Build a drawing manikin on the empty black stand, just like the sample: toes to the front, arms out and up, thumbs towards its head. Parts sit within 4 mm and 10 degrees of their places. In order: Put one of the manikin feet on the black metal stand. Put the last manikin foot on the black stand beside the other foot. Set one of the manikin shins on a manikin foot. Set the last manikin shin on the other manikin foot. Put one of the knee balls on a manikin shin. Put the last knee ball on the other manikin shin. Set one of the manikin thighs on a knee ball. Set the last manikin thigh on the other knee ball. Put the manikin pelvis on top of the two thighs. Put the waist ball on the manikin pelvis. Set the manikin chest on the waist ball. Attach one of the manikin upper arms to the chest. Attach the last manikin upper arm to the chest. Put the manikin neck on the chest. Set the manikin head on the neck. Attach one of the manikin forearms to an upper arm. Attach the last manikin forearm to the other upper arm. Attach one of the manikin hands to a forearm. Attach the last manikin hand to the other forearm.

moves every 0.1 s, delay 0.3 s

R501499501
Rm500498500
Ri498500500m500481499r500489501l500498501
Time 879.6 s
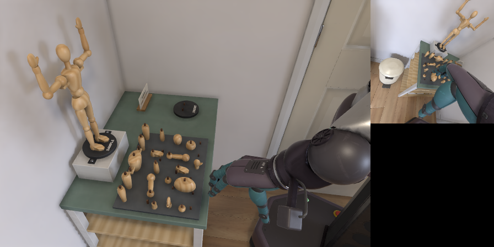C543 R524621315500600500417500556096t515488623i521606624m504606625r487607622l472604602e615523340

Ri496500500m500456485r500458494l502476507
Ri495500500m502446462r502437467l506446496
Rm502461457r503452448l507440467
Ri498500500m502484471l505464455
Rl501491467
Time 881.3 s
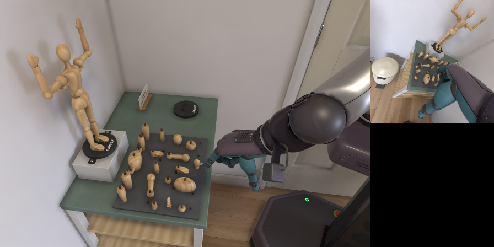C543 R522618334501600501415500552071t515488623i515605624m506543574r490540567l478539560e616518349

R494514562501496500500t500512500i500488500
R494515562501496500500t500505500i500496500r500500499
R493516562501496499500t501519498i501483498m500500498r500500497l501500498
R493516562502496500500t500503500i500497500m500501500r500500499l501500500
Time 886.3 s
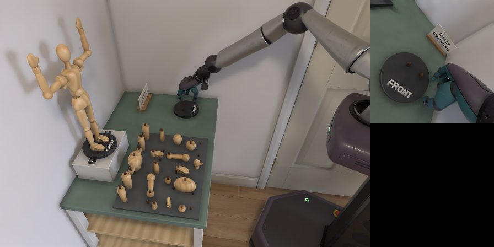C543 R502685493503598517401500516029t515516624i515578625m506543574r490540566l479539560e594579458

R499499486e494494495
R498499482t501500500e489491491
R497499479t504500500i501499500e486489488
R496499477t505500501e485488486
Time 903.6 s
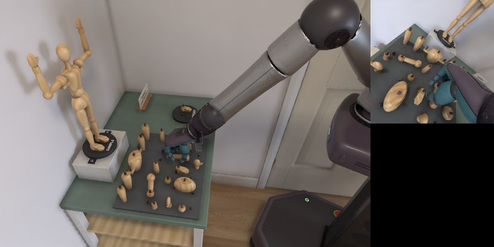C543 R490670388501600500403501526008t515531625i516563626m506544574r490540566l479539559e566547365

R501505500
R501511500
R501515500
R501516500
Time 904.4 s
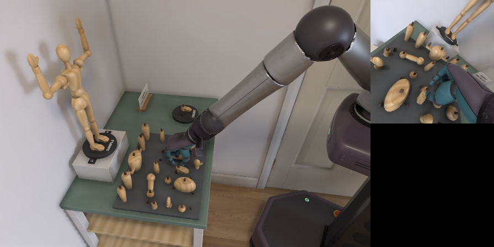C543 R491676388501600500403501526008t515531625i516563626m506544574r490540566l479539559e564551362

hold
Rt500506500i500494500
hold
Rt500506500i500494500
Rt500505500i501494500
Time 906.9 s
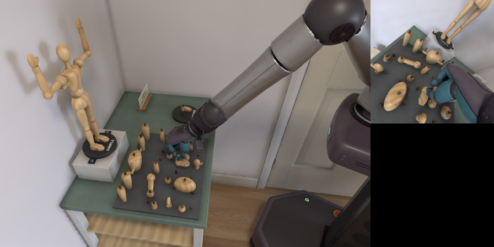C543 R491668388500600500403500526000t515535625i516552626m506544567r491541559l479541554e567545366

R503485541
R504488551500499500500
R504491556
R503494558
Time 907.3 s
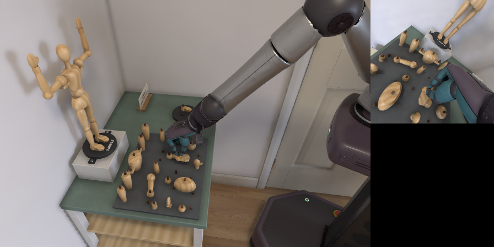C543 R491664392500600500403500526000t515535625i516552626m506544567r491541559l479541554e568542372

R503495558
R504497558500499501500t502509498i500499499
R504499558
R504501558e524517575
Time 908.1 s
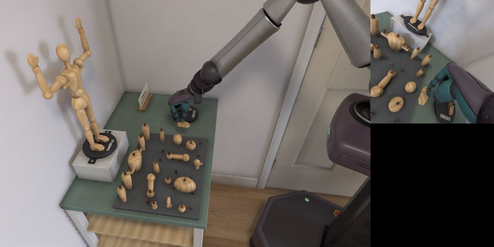C543 R492661433500600501403500524000t515536625i516552626m506544567r491541559l479541554e577542419

R503512547
R503513534
R502513521
R501509509
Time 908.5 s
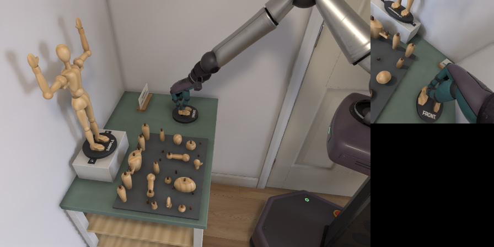C543 R493664453499600501403499524000t515536625i516552626m506544567r491541559l479541554e587554443

hold
R501501500501499501500
hold
hold
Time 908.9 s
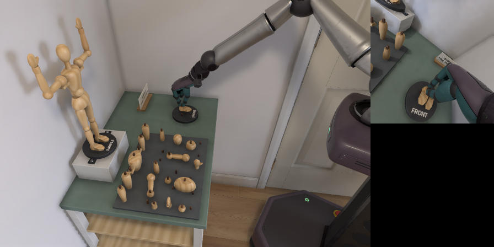C543 R494668463499600500403499524000t515536625i516553626m506544567r491541559l479541554e591562451

R501499499500500500500
R501500499
R501503499500499499500
R501508499500499498500
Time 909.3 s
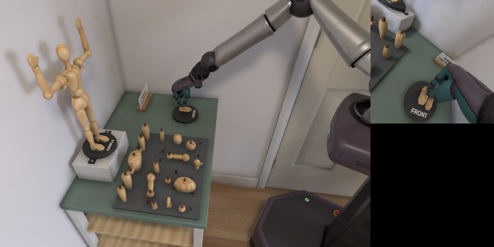C543 R494669463499600501403498523000t515536625i516553626m506544567r491541559l479541554e591562451

R501510499
R500510499
R500509500
R501507500
R501506500
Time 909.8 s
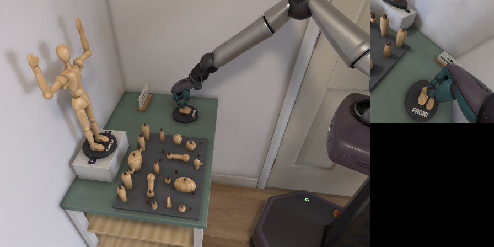C543 R494671463500600501403500523000t515536625i516553626m506544567r491541559l479541554e590564451

R501505500
hold
hold
hold
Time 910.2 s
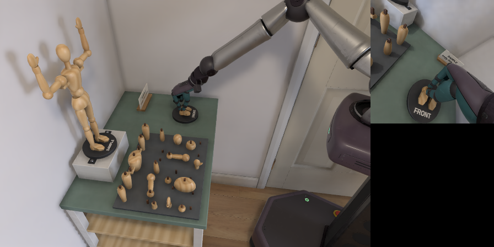C543 R494674463501600501403500523000t515536625i516553626m506544567r491541559l479541554e589566451

R501502499
R501504499
R501505499
R501503500t501506498
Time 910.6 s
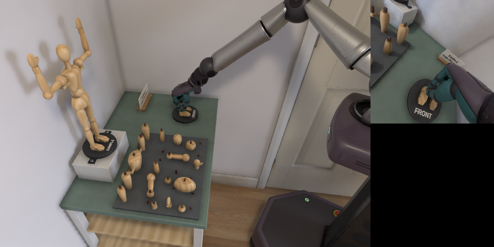C543 R494675463500600501403500523000t515536625i516553626m506544567r491541559l479541554e589566451

Rt500502499i500499500
R501500500t500499500i500501500
Rt500497500i499504501
Rt500495500i499506501
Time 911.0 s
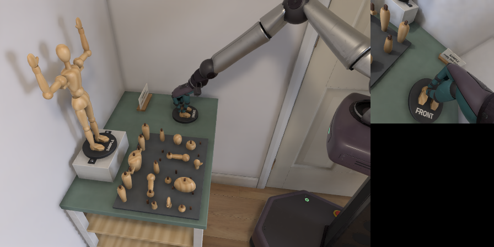C543 R494677463500600501403500523000t515535625i516552626m506544567r491541559l479541554e588567451

Rt500492499i498514499m500500503r500500502l500500502
Rt500497499i499510499m500500505r500500503l500500503
Rt500501500i500505499m500500502r499500504
Ri500501500m500500502
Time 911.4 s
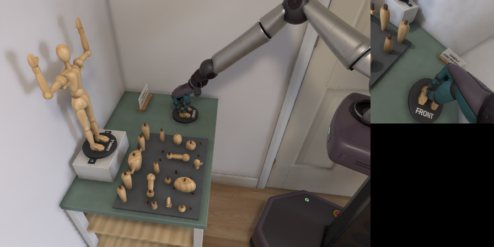C543 R494677463501600501403500523004t515531625i516556627m506544567r491541559l479541554e588567451

Rt500502500i500499500m500500502r500500502l500500502
Rm500500503r500500502
hold
Rm500500502l500499501
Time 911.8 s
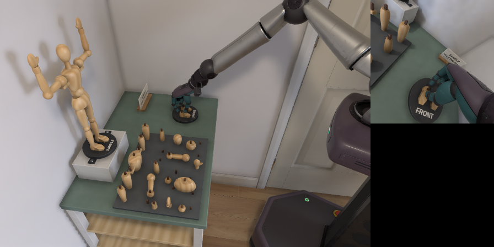C543 R494677463501600501403500523008t515530625i515563626m507544572r490541564l478541557e588567451

Rr500499501
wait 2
R501496499
R501491499
R501486500
R500482498
R494476492500499500500e505492500
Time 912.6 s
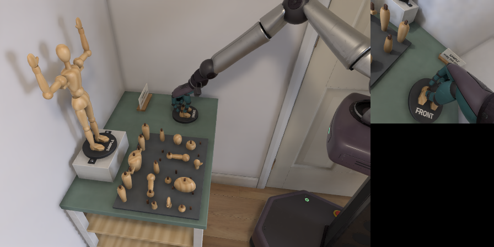C543 R494677463501600501403500523007t515531624i515563626m507543574r490540566l478540559e588567451

R487472483e500490495
R478471470
R470473460500498500500
R465475454
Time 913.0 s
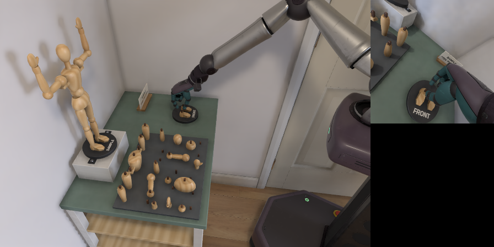C543 R493671462500600501402500522007t515531624i515563626m507543574r490540566l478540559e589564451

R464479452499498500500
R464482451
R463485451499498500500e473506475
R462487451e472510474
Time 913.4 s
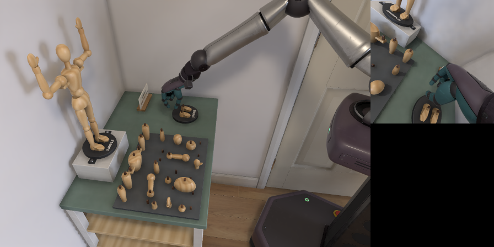C543 R483661450500600501402500520007t515531624i515563626m507543574r490540566l478540559e584560444

R463490451500498501500e472513474
R465494453500498501500
R469500458
R478506470
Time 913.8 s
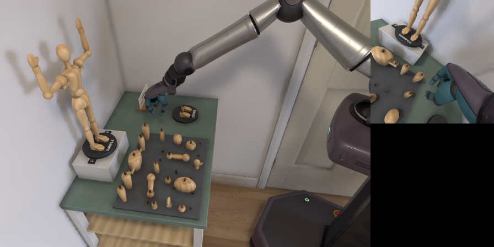C543 R469656432501600500402501518007t515531624i515563626m507543574r490540566l478540559e574561435

R486510481
R494507491
hold
hold
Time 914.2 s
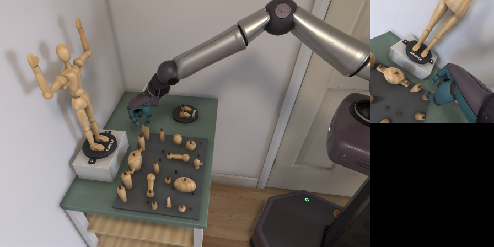C543 R457656416501600500401501517007t515531624i515563626m507543574r490540566l478540559e565566425

hold
hold
hold
hold
R502498501
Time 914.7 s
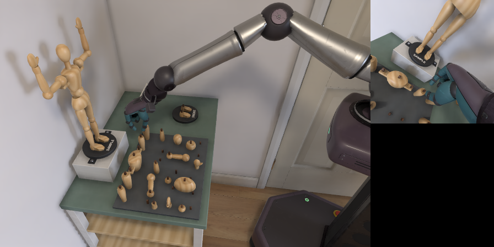C543 R455658414500600500401500517007t515531624i515563626m507543574r490540566l478540559e563568423

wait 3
R501506500
R501512500
R501517500
R501516500
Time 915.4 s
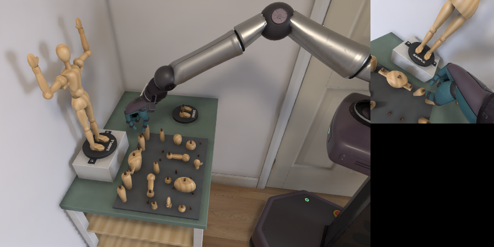C543 R456657414500600500401500517007t515531624i515563626m507543574r490540566l478540559e563568423

R502514500
R502510500
hold
hold
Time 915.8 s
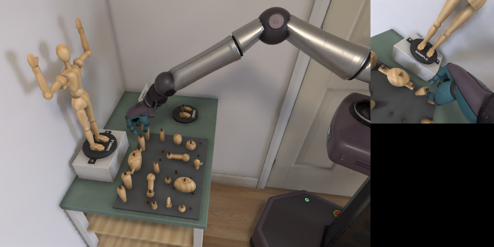C543 R456663414500600500401500517007t515531624i515563626m507543574r490540566l478540559e562570423

hold
Rt500505500i501494500
hold
R501499500t500505500i501493500
Rt500505500i500494500
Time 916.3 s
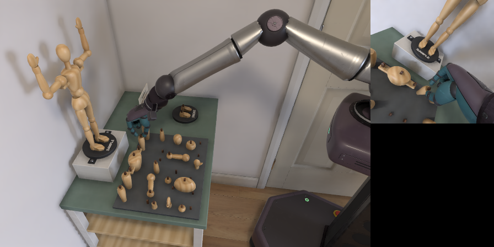C543 R456666414500600500401500517007t515531624i515563626m507543574r490540566l478540559e561572422

Rt500504500i501494499
Rt500501499i500496498
Rt500506497i501493497m500500498r500501498l501500499
Rm500500497r500500497l501500497
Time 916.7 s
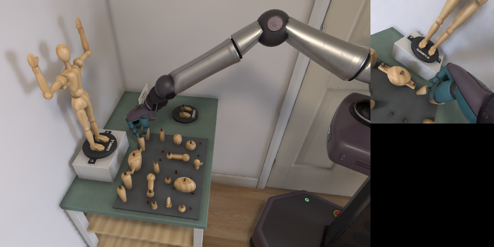C543 R456666414500600500401500517000t515536625i516556626m507544574r490540566l478540559e561572422

Rt501507498m500500497r500500497
R501498500t501506499m500500497r500500497l500500498
R501497500m500500497r500500497l500500498
R501494500
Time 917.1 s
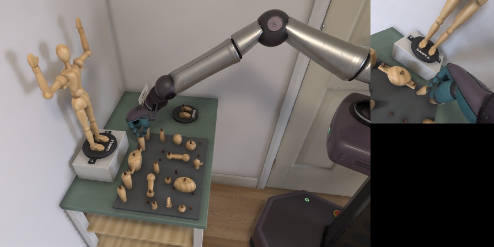C543 R456666414500600500401500517000t515537624i516554625m507544573r490540564l479540558e561572422

R502491500m500500497r500501498l500501498
R502486500
R502481500
R501476500
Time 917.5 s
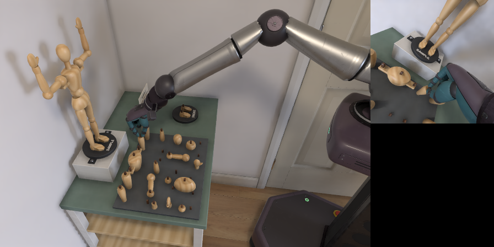C543 R455665414500600500401500517000t515537624i516554625m507544569r490540561l479540555e561572422

R501476501
R501483501
hold
hold
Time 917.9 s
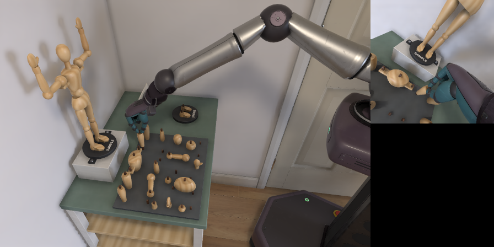C543 R456659414500600500401500517000t515537624i516554625m507544567r490541559l478541554e563568422

hold
R502489501e503500505
R504479504e507494507
R510468513
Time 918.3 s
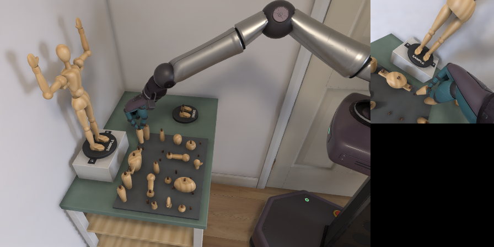C543 R456655414500600500401500517000t515537624i516554625m507544567r490541559l478541554e564566423

R518464523
R525468535
R531475542
R534484547500501500500
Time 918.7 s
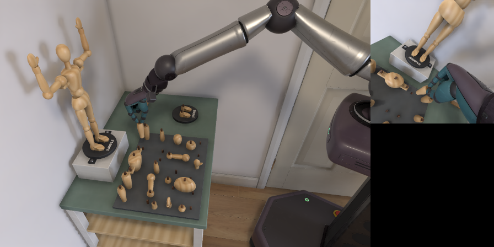C543 R457648417500600500401500517000t515537624i516554625m507544567r490541559l478541554e566563425

R535490549
R535496550e532495530
R535501550e532501531
R535504550500501500500e532503529
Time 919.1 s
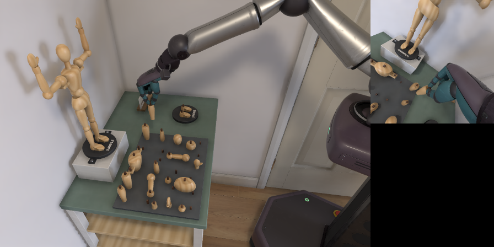C543 R468639432500600500402500517000t515537624i516554625m507544567r490541559l478541554e577555433

R535508549e531505527
R535511548e530508526
R534514547t501506498i501495499r500501499e529513526
R531517543500501501500e526515523
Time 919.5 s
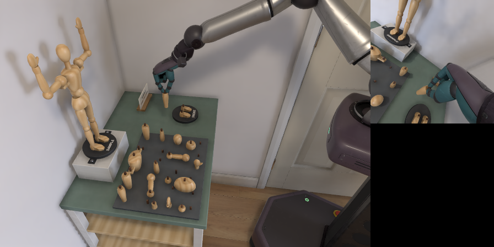C543 R480640451500600501402500518000t515537624i516554625m507544567r490541559l478541554e588553444

R527519538e522516520
R520519527e514515515
R512516517501500500500e507513510
R506511508e502508505
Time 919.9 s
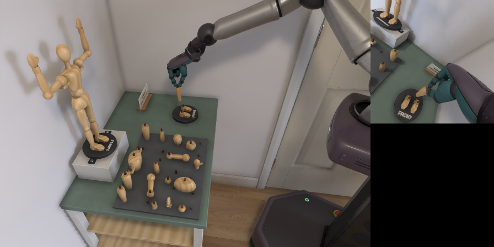C543 R492646467499600501402499519000t515538624i516555626m507544567r490542559l478541554e599557453

hold
hold
hold
R501499499
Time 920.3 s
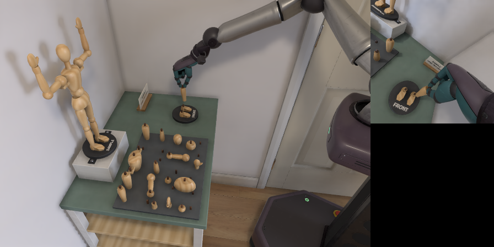C543 R496651473499600501402499519000t515537624i516555626m507544567r490542559l478541554e603561457

hold
hold
R501499499
R500499498
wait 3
R502503500500500506500
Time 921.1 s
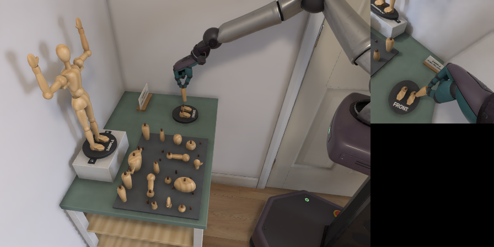C543 R496651473499600501402499519000t515537624i516555626m507544567r490542559l478541554e603561457

R503508500501501510500
R504511500501501509500
R502510499
R501508499500500502500
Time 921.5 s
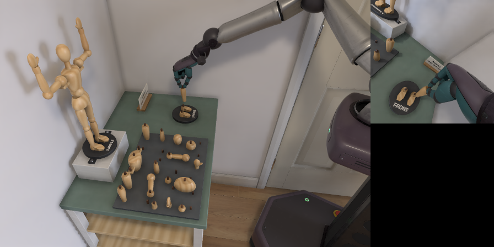C543 R496652473497600501402497519000t515537624i516555626m507544567r490542559l478541554e603561457

R501507499
R501506499
R501505499
R501503500
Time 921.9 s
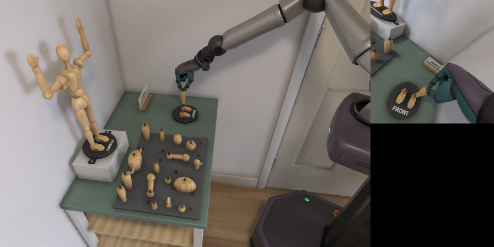C543 R496655473489599502403489520000t515537624i516555626m507544567r490542559l478541554e604561458

R501501500
hold
hold
R501502500
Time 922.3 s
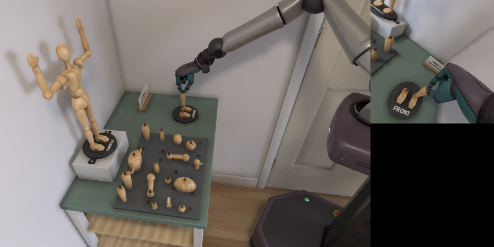C543 R496658473489599502403489520000t515537624i516555626m507544567r490542559l478541554e603562458

R501504500
R501505500
R500503499t501504499i501495498
Rt500501500i500498500
R501500499t500499500i500501500
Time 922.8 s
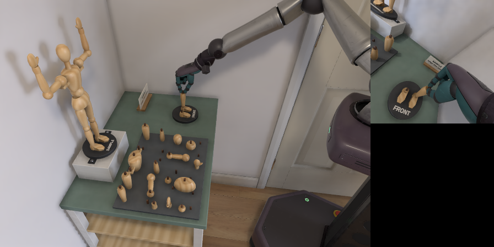C543 R496659473489599502403489520000t515537624i516555626m507544567r490542559l478541554e603562458

Rt500497500i500503500
Rt500495500i499506500
Rt500493500i498512499m500500503r500499503l500499502
Rt500495500m500500505r500499505l500499504
